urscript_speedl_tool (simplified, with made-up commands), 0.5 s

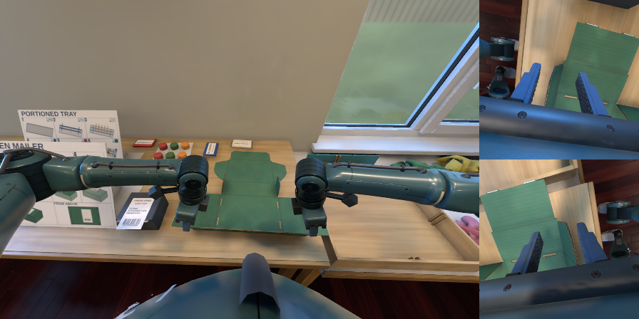R 209 469 249, 26 96 -2, -6 0 -100, 50. L -153 470 265, -25 97 1, 6 0 100, 51. Base. Camera 574, 0 66 75, 100 0 0

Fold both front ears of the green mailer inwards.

right: speedl(in_tool([-0.019, -0.001, 0.065, -0.01, 0.00, 0.02]), a=5)
right: rq_move(228)
left: speedl(in_tool([-0.014, 0.004, 0.067, -0.01, -0.01, 0.02]), a=5)
left: rq_move(225)
set_base([0.000, 0.000, 0.000])
